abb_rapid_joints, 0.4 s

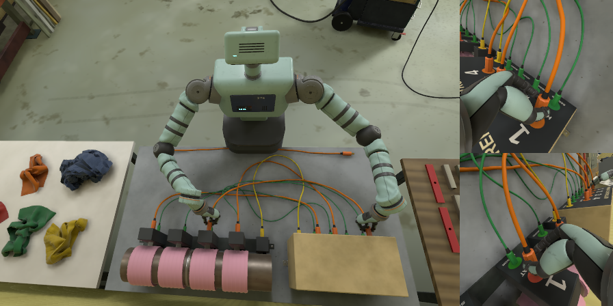R joints 52 43 -34 90 93 -89 -36, 565 -173 971, 44 -22 -87, -3 97 -26, 8, tips 14 23 104, 13 50 105, 6 38 53. L joints 42 60 -17 71 104 -96 -73, 563 466 970, 46 39 -80, 3 89 45, 7, tips 15 -25 104, 15 -51 105, 6 -38 53. Torso joints 293. Base. Camera 766 26 2059, -44 -11 -89, -6 99 -9
T_ROB_R: MoveAbsJ [52.3,42.7,-34.3,90.2,93.1,-89.3,-35.6], vmax, fine, tool0;
T_ROB_R: g_MoveTo 7.6;
T_ROB_R: Set_thumb [14.0,23.4,104.0];
T_ROB_R: Set_index [13.1,49.5,105.4];
T_ROB_R: Set_middle [5.9,37.8,53.2];
T_ROB_L: MoveAbsJ [41.7,60.0,-16.9,70.7,103.7,-95.6,-73.3], vmax, fine, tool0;
T_ROB_L: g_MoveTo 6.9;
T_ROB_L: Set_thumb [14.5,-24.8,103.9];
T_ROB_L: Set_index [14.5,-51.0,105.5];
T_ROB_L: Set_middle [5.8,-37.7,52.5];
Set_torso [293.3];
Set_base [0.0,0.0,0.0];

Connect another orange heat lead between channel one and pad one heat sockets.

T_ROB_R: MoveAbsJ [53.0,41.8,-34.1,87.6,93.0,-88.7,-38.1], vmax, fine, tool0;
T_ROB_R: g_MoveTo 0.0;
T_ROB_R: Set_thumb [13.1,38.2,99.3];
T_ROB_R: Set_index [15.5,34.3,99.3];
T_ROB_R: Set_middle [5.8,37.8,53.1];
T_ROB_L: MoveAbsJ [43.5,58.6,-17.0,66.8,103.9,-96.1,-77.9], vmax, fine, tool0;
T_ROB_L: g_MoveTo 0.0;
T_ROB_L: Set_thumb [13.1,-38.6,99.3];
T_ROB_L: Set_index [15.9,-36.8,100.1];
T_ROB_L: Set_middle [5.8,-37.7,52.4];
